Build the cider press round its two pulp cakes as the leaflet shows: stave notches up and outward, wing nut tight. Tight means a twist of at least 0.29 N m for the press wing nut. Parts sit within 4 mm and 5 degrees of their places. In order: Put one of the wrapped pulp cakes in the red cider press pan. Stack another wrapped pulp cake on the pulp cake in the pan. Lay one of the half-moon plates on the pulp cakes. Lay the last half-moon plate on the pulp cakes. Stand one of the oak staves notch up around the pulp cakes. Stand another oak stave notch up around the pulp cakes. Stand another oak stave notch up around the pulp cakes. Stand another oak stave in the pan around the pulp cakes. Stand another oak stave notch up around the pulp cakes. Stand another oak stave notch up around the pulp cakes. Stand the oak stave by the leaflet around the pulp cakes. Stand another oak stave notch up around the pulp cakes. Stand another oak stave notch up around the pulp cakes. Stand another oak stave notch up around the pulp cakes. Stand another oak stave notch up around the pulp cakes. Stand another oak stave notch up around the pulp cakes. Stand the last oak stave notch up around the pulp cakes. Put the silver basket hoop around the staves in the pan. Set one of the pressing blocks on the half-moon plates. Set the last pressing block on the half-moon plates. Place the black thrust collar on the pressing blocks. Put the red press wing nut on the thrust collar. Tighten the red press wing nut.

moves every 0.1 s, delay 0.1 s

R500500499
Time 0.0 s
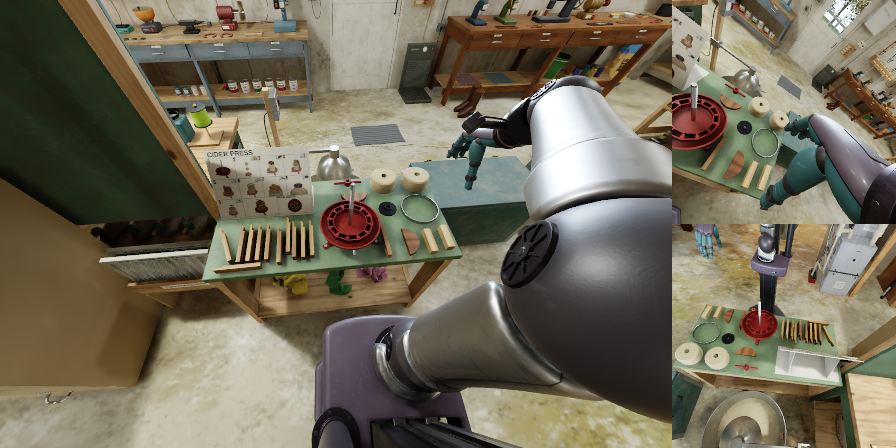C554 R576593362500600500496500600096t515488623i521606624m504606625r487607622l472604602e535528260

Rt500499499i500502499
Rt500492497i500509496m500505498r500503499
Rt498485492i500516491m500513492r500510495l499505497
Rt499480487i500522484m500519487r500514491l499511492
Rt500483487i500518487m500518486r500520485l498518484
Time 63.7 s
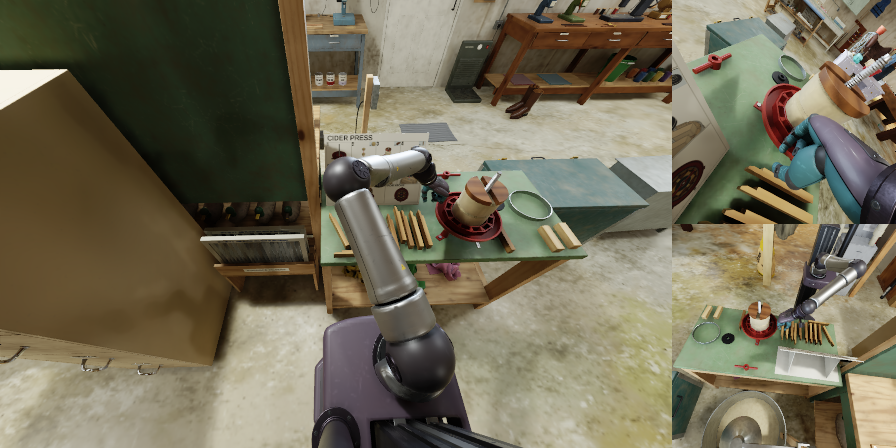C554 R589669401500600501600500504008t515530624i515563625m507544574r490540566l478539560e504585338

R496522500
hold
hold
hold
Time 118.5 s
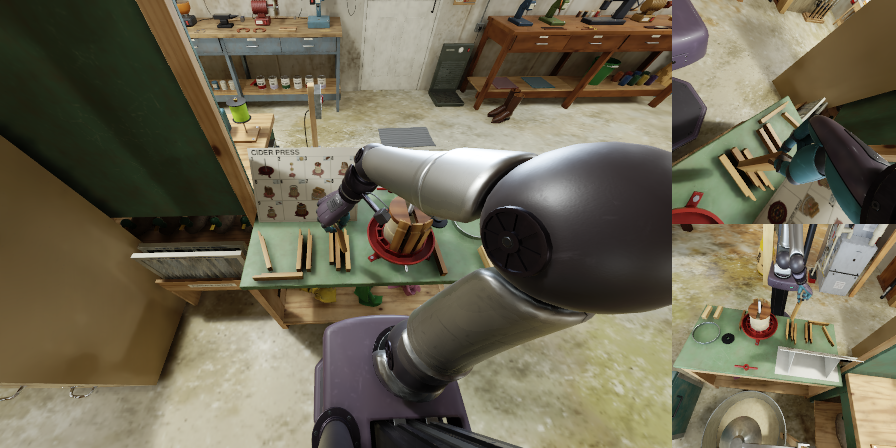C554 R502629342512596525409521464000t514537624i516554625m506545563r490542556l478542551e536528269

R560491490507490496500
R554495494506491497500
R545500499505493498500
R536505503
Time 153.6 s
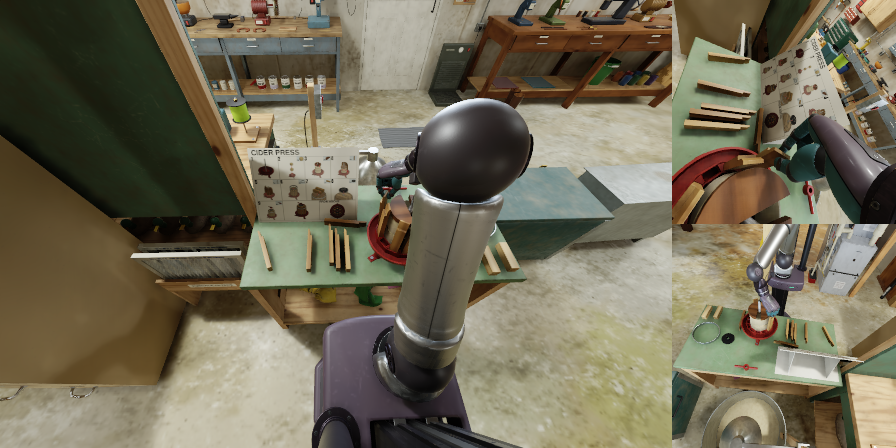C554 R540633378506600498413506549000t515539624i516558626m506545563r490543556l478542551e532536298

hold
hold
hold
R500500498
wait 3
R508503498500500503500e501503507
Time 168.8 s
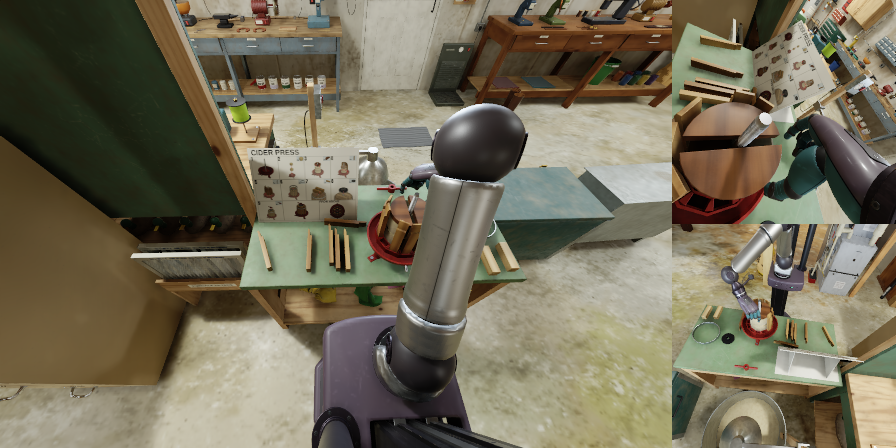C554 R565639382500600499415501553051t515501625i515591626m506544574r490540566l479539560e543543312

R501481499
R500485499
hold
hold
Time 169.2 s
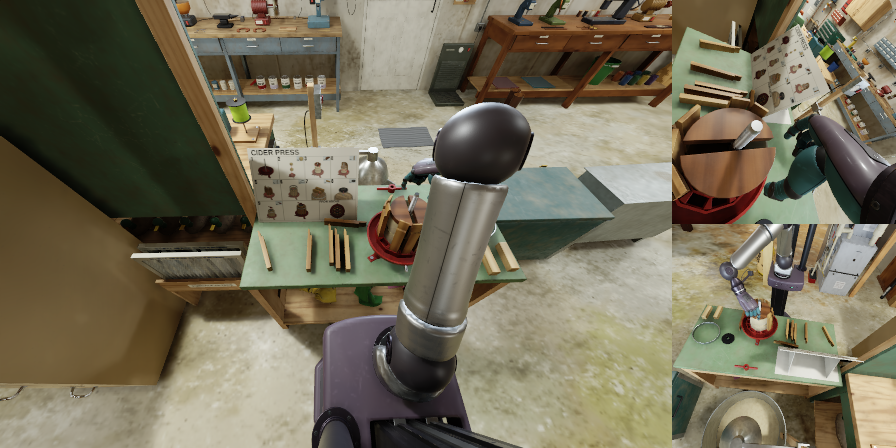C554 R565633383500600499415501553051t515501625i515591626m506544574r490540566l479539560e542542310

hold
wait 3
R500492499
R497485499501501500500e494497495
R484480502502503500500
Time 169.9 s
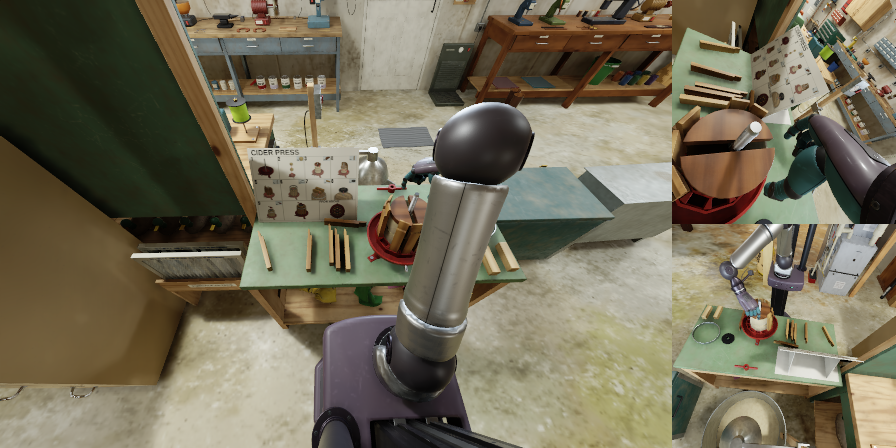C554 R565633383500600499415501553051t515501625i515591626m506544574r490540566l479539560e542542309

R468481505503507498500
R448487508505515496500
R434493510508523493500t500505500i500495500
R425500511510529490500t500511500i500489500
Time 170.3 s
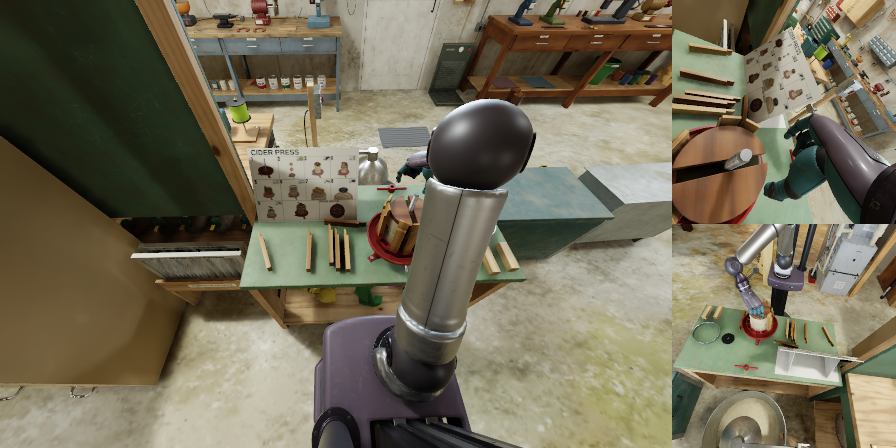C554 R555627385503600503421501561051t515502625i515591626m506544574r490540566l479539560e534536300

R423507511511532489500t500511500i500489500
R431524510510533487500t500511500i500489500
R443543509510533487500t500510500i500488500e452505495
R461561506508533486500t500509500i500488500
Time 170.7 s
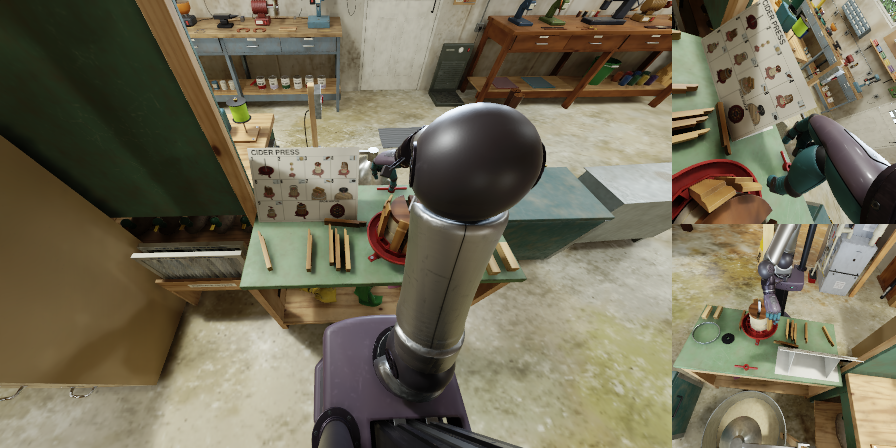C554 R535629389515598509443502582034t515513625i515579626m506544574r490540566l479539560e527533290

R477571504508532485500t500509500i500488500
R490571501506530485500t500510500i500494500
R496567501505528486500t500504500e391570522
R499562501504526486500t500504499i500493499m500500499r500500499l500500499e390588514
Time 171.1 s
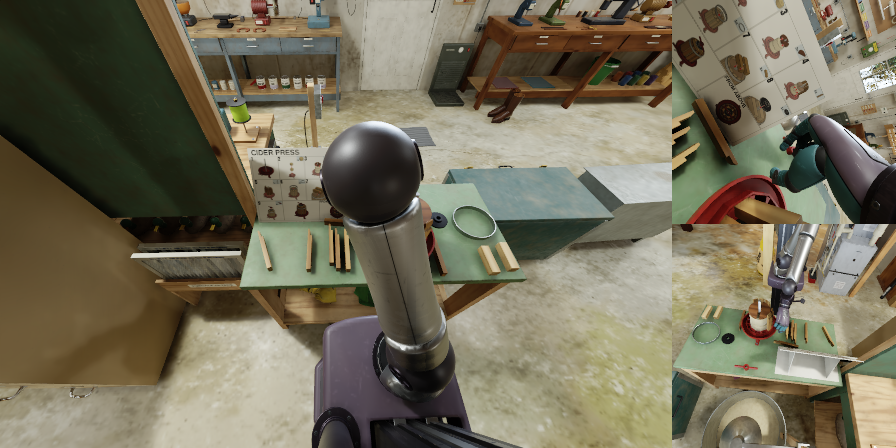C554 R525650390533594507475502597016t515524625i516566626m506544574r490540566l479539560e504542296

R499559501503524487500t500501499i500498499m500500501r499500500l500501500
R500553501502521488500t500505499i500494499m500500499r500500499l500500499
R500542501502515492500t500502500i500502500m500500501r500500501l500500501
R501529500501509495500t500501500i500498500m500500499r500501500l500499500
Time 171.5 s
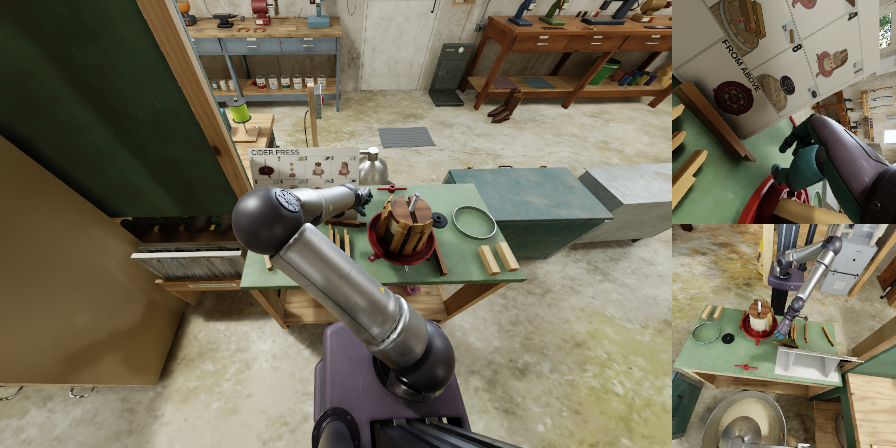C554 R525671390547588498504500600008t515529624i516561625m506544574r490540565l479539559e467577299

R502516499t500501501i500503501m500500501r500500501l500500501
Rt500502500i500498500m500500499r500500499l500500499
Rt500501500i500502500m500500501r500500501l501500500
hold
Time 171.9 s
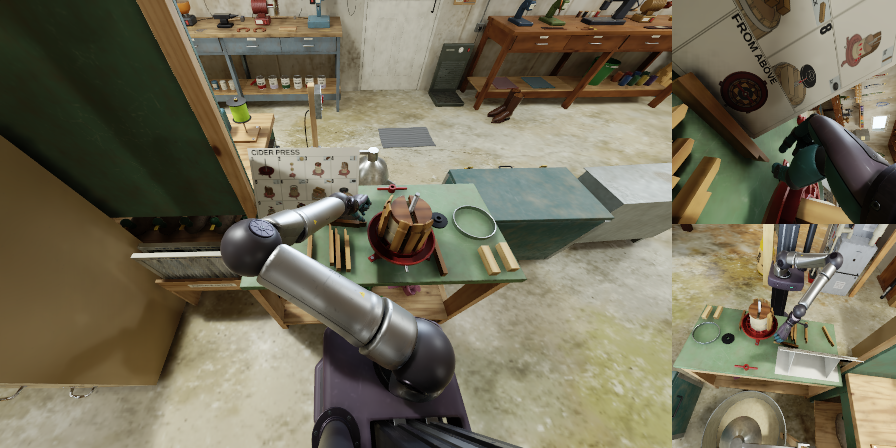C554 R525677390550587496510500600008t515530624i516562625m506544574r490540566l478539560e463584299

Ri499502500
hold
hold
hold
Rr500500499
R501499500
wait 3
R502506500
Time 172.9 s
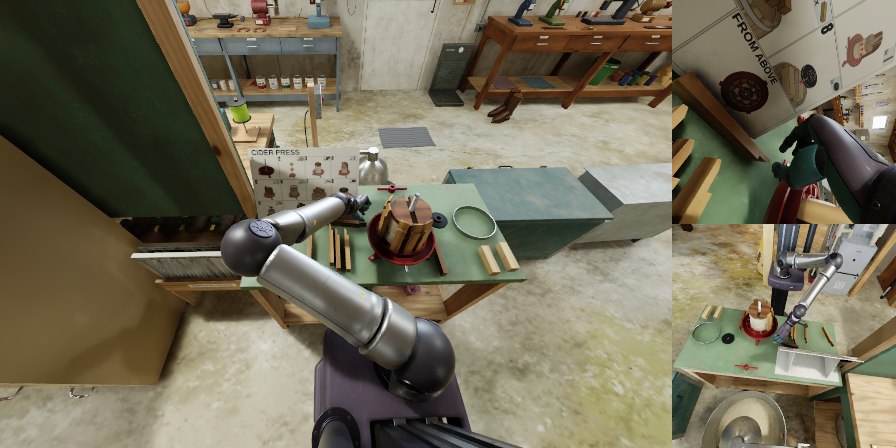C554 R525677390550587495510500600008t515531624i515563625m506544575r490540566l479539560e463584299

R503514500
R504523500
R503527500
R503524500
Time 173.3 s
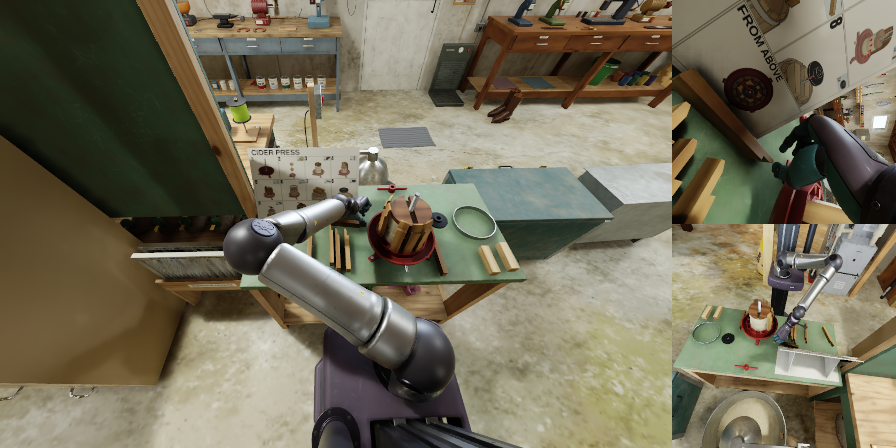C554 R526682391550586495510500600008t515531624i515563625m506544575r490540566l479539560e464587302

R502518499t500504500i501496500
R502511499
R500506499i501496500
Rt499504500i500496500
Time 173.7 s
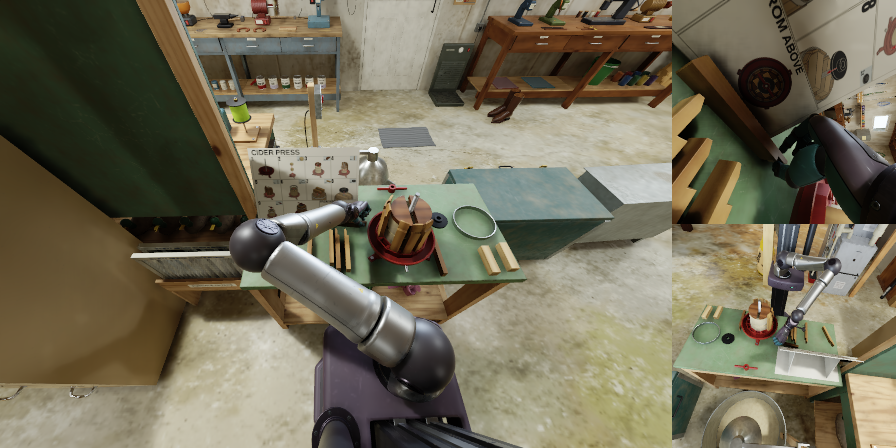C554 R526688391550586495510500600003t515533624i516560625m506544575r490540566l479539560e464590304

Ri500496500
R501500499t500503500i500496500
Rt501500500i500499500
Rt501504498i501495498m500500499l500500499
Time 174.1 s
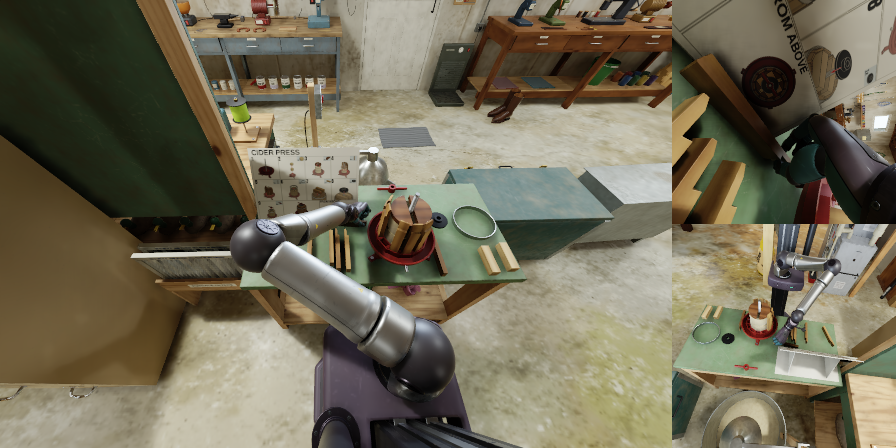C554 R526688391550587496510500600000t515535624i516557626m506544575r490540566l479539560e464591304

Rt501509497i502491496m500500497r500500497l500500498
Rt501511496i502489496l500500497e503496502
Rm500500497r500500497e506493505
Ri501491497m500500497r500500497l501501497e508488506
Rm500500497r500500497
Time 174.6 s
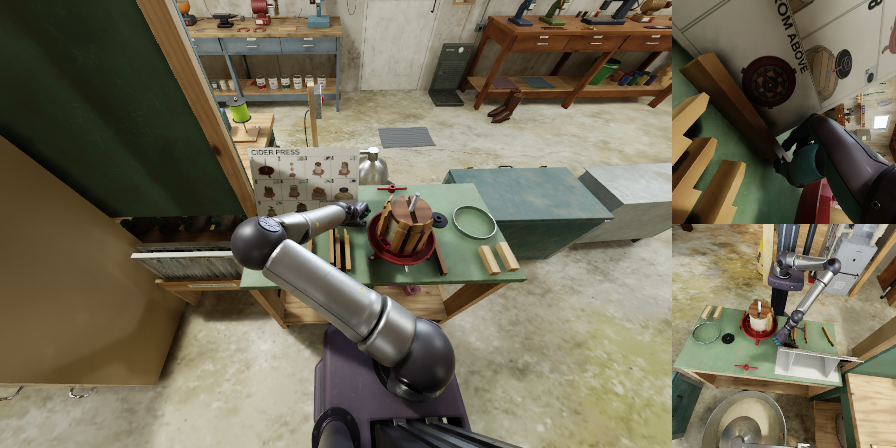C554 R526688391550586495510500600000t515537623i517556625m506544571r490540562l479539556e465588305

Rm500500497r500500497l501501498e508488506
Rm500500497r500500497l500500498
Re509489506
Rm500500497r500501497l500500498
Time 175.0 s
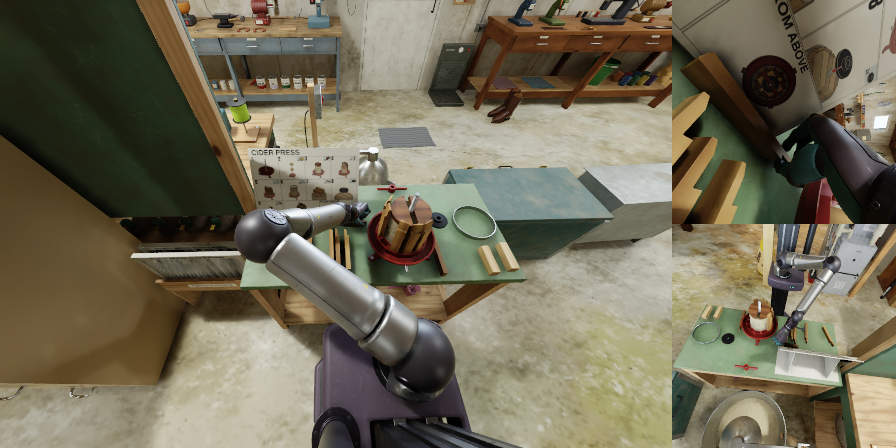C554 R526688391550587496510500600000t515537623i516556625m506544567r490540559l479540553e467585307

Re509489506
Rm500500497l500501499
Re509490506
Rm500501498r499501499l500501499
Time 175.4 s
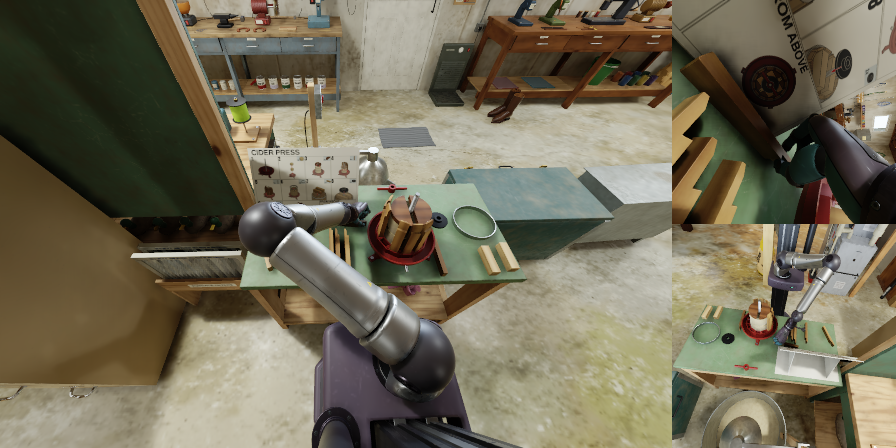C554 R526688391550587495510500600000t515537623i516556625m506544564r491541557l479540552e469582308

Re511489507
hold
Ri502490496m500500499r500502499l500501499e513488508
Re513488508
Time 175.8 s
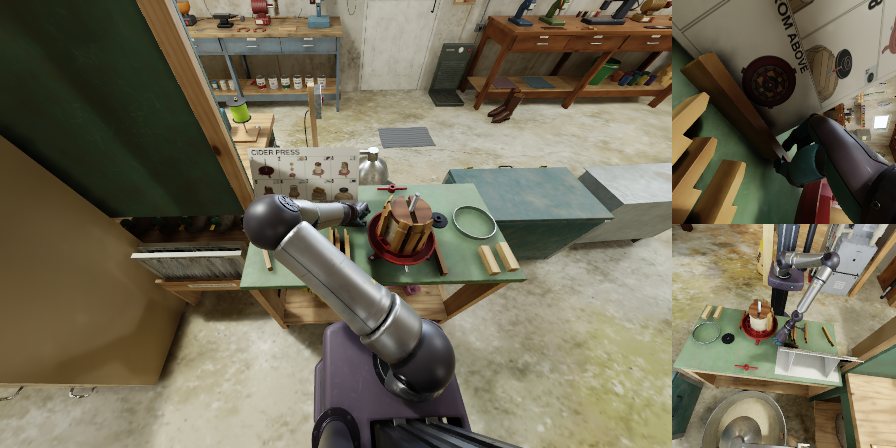C554 R526688391550587495510500600000t515537623i516556625m506545563r490542556l478541551e472579310

Re516486509
Re517485510
Re521484512
Re526482514
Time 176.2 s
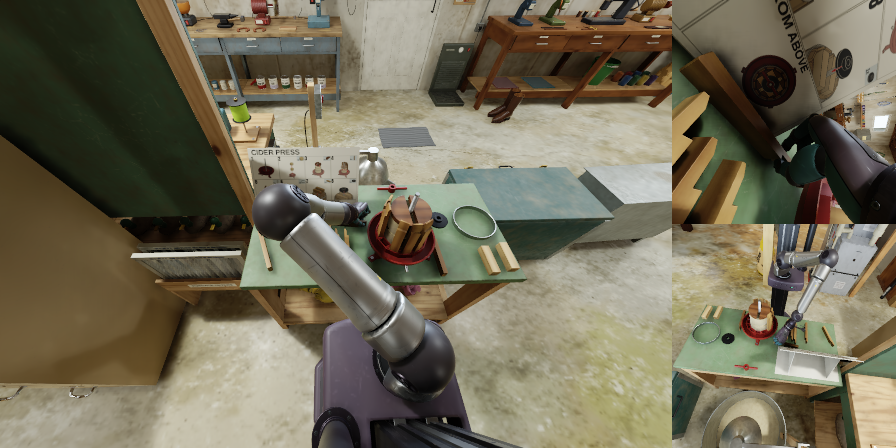C554 R526688391550587495510500600000t515537623i517556625m506545563r490543556l478542550e477575313

Re532480516
Re536479518
hold
hold
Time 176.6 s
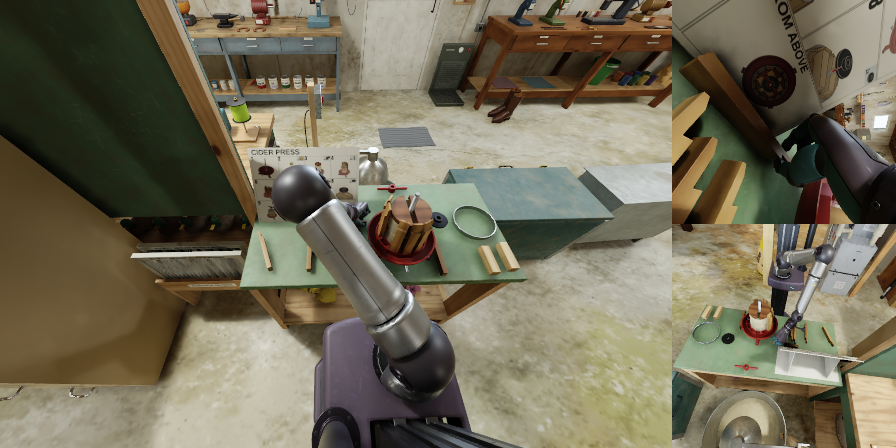C554 R526688391550587495510500600000t515537623i517556625m506545563r490543556l478542550e485570316

hold
hold
hold
R501494498500500502500
R502488497500499505500t501509498i501491497
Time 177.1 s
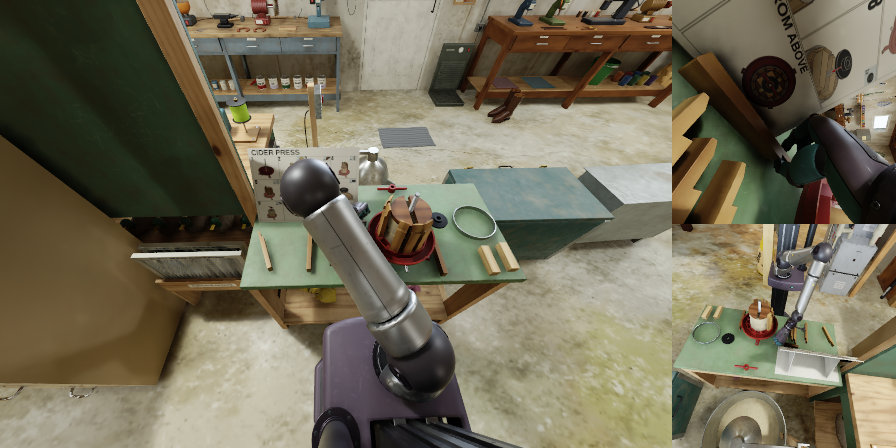C554 R526688391550587496510500600000t515537623i517556625m506545563r490543556l478542550e488568318

R501478497500499509500t501508498i501492497
R500470497501500514500
R496460499501500519500t501507498
R492452499502500524500
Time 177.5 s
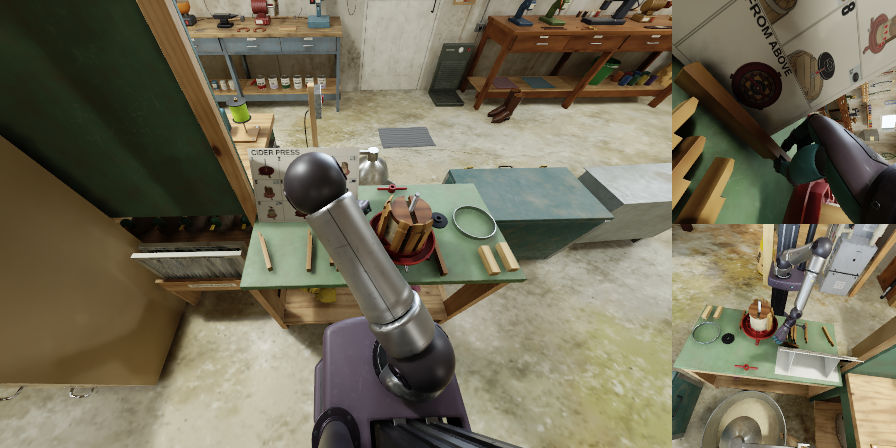C554 R526683390543590496509500600000t515537624i517556625m506545563r490543556l478542550e492562316

R482445501502500528500i501493498
R472441502503500530500
R460439504503500526500
R454438503503501518500
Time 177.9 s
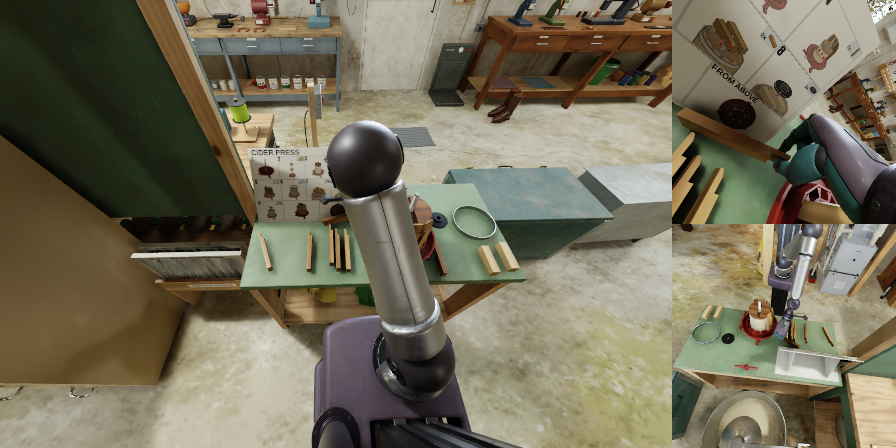C554 R518666391512599498509501600000t515536624i517556625m506545563r490543556l478542550e518543308

R460436495505507511500e528475463
R474437483508516506500e508476451
R496445463512524504500e499476438
R513456445515530502500e501477432
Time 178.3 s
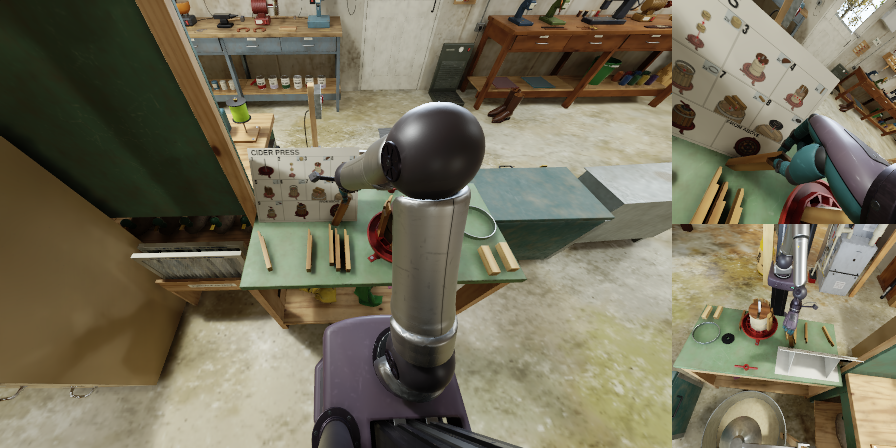C554 R506646389500600504519496598000t515536624i517556625m506545563r490543556l478542550e524535294

R527466433516532500500
R532472429517533499500
R533476430516533497500
R532478433515532496500
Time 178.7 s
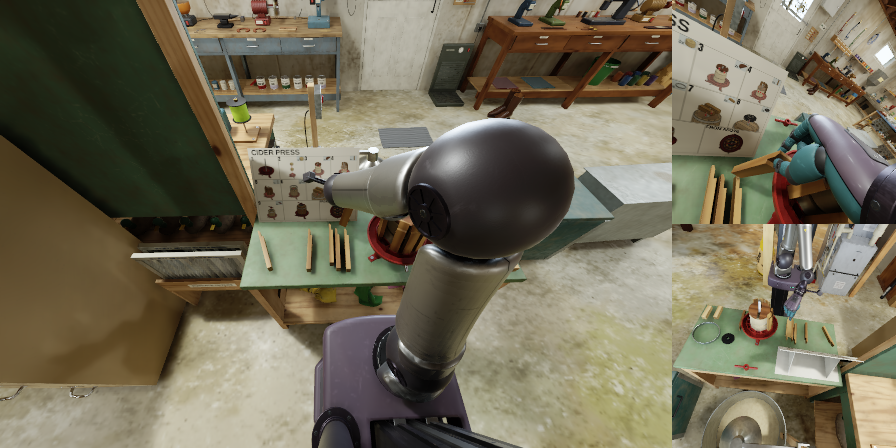C554 R513634370503598521550480584000t515536624i517556625m506545563r490543556l478542550e529529274

R530480438513529495500
R528482443512527495500
R526486451510523494500
R524491458508520494500
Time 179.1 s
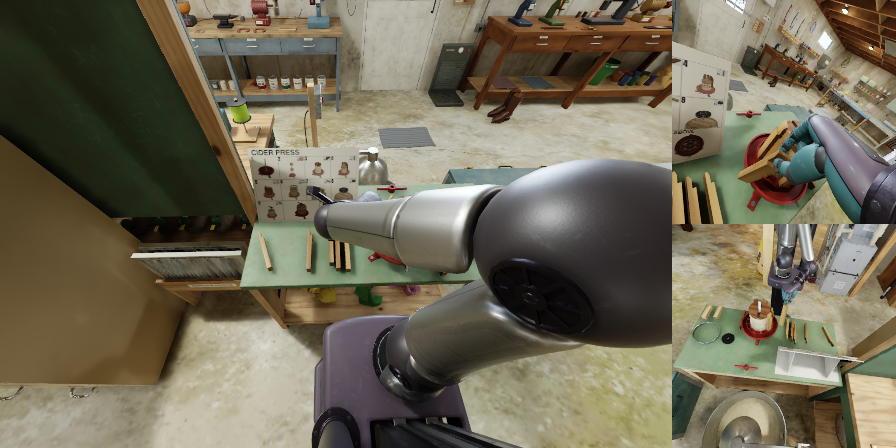C554 R522628351516593533573467560000t515537624i517556625m506545563r490543556l478542550e535528265

R523498471505514496500
R522504483
R518508494
R513509501
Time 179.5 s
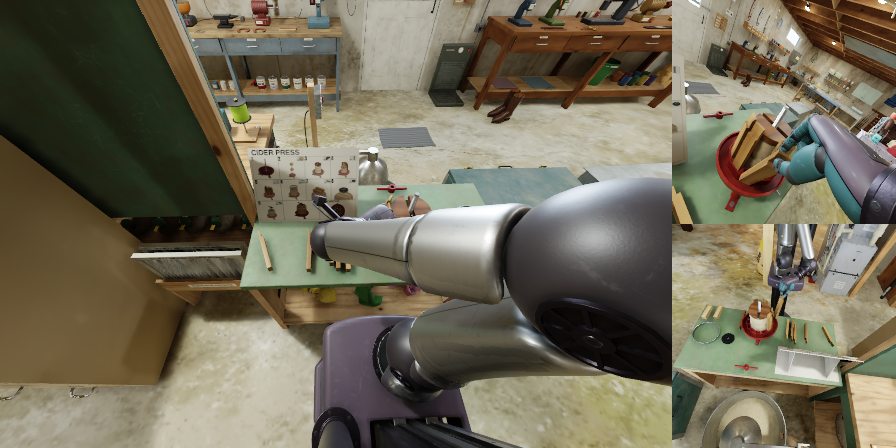C554 R529627343524590536579461547000t515537624i517556625m506545563r490543556l478542550e537528263

hold
R504503502
hold
hold
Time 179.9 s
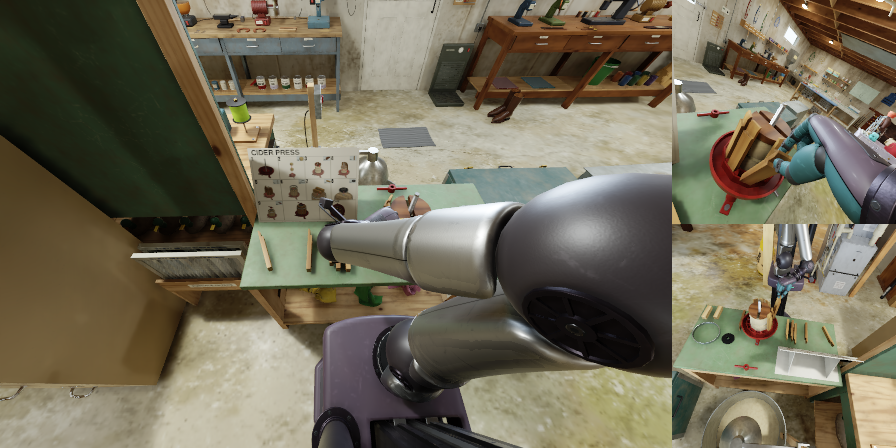C554 R532629343525590535579460547000t515537624i517556625m506545563r490543556l478542550e536528264

hold
hold
hold
R506502504504502501500
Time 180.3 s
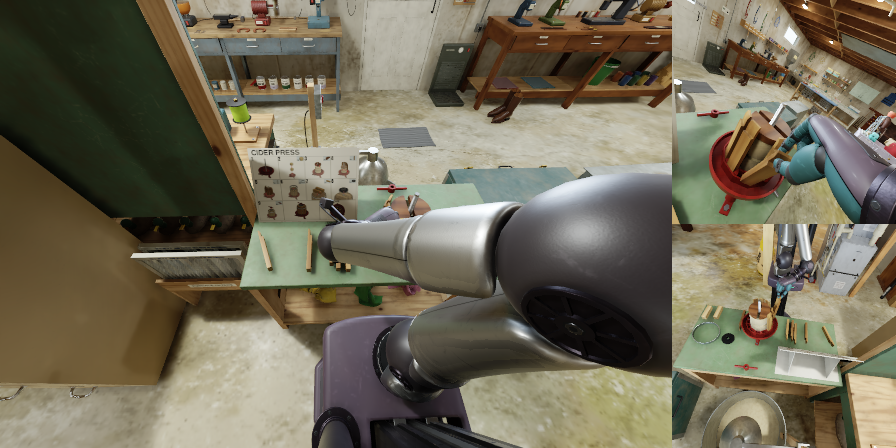C554 R532629343525590535579460547000t515537624i517556625m506545563r490543556l478542550e536528264

R510504508507503503500
R511507509507503503500
R509507507
R505507504
